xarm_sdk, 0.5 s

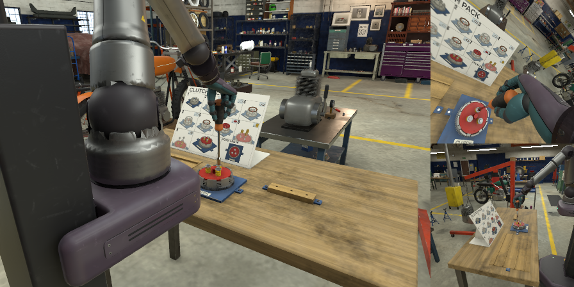R 529 170 239, -1 1 -100, 99 -11 -1, 22, tips 14 26 125, 24 63 126, 6 63 124, -10 42 56, -22 42 51. Base. Camera -222 -419 489, 73 59 -34, 63 -78 0
arm.set_servo_cartesian([528.8, 169.8, 238.5, -179.4, -0.6, 83.9])
arm.set_gripper_position(193)
arm.move_thumb(13.9, 26.4, 124.6)
arm.move_index(24.4, 63.2, 125.8)
arm.move_middle(6.1, 63.2, 124.5)
arm.move_ring(-10.0, 42.2, 56.2)
arm.move_little(-21.6, 41.5, 51.4)
base.move(0.0, 0.0, 0.0)

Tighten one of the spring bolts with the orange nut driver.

arm.set_servo_cartesian([528.9, 169.1, 237.9, -179.7, 0.0, 17.4])
arm.set_gripper_position(61)
arm.move_thumb(18.5, 45.5, 119.5)
arm.move_index(21.4, 50.3, 121.8)
arm.move_middle(6.1, 57.2, 123.5)
arm.move_ring(-10.0, 43.2, 55.2)
arm.move_little(-21.6, 41.5, 50.4)
base.move(0.0, 0.1, 0.0)
